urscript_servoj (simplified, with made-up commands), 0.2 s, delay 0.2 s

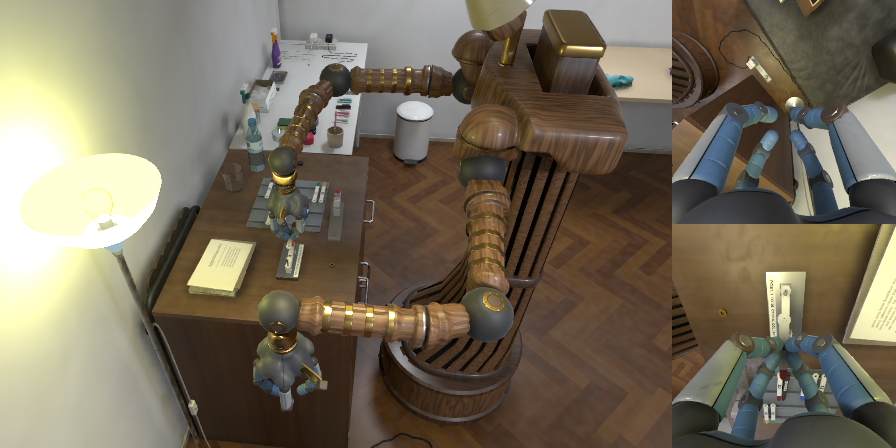R joints 0 92 -99 83 94 -81 124, 624 204 956, -2 0 -100, 74 -67 -2, 10, tips 0 -15 178, 15 2 178, 1 15 177, -16 -2 178. L joints 93 84 -82 87 83 -98 -87, 502 780 1015, -1 0 -100, -17 99 0, 33, tips 0 26 179, 26 0 179, 0 -26 178, -27 0 179. Torso joints 318. Base. Camera 311 1361 2062, 10 -74 -67, -99 -14 0
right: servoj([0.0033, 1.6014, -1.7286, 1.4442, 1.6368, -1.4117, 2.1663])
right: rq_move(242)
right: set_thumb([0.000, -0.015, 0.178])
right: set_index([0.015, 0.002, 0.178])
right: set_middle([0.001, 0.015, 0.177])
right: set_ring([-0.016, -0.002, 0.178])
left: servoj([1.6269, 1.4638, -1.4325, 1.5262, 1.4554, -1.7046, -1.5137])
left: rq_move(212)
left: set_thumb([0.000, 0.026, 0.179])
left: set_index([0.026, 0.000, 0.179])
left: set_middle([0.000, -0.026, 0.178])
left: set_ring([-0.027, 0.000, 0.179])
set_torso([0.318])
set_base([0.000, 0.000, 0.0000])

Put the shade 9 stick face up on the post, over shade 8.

right: servoj([-0.0370, 1.5900, -1.7309, 1.4009, 1.6267, -1.4017, 2.1648])
right: rq_move(255)
right: set_thumb([0.000, -0.011, 0.175])
right: set_index([0.008, 0.000, 0.174])
right: set_middle([0.000, 0.008, 0.174])
right: set_ring([-0.009, 0.000, 0.174])
set_torso([0.319])
set_base([0.000, 0.000, 0.0004])
